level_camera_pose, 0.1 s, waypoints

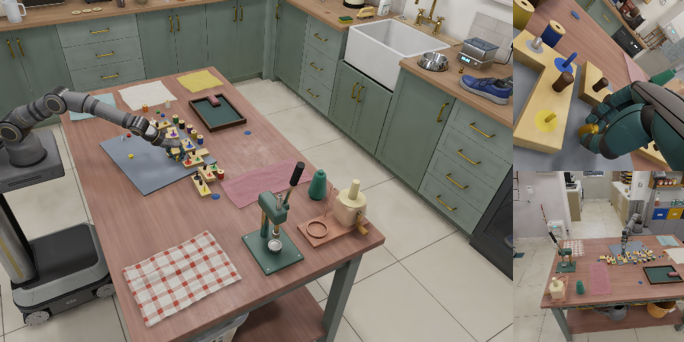R -297 1053 1303, 12 99 1, 99 -12 12, 10, tips 13 27 104, 20 50 105, 6 49 105. Base. Camera 1084, 2 65 76, 100 -4 0
R426763576512599501599488512010t500500500i500500500m500500500 B500500500

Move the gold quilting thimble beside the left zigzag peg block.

R426764576512599501599488512000t500506499i499497499m500497499
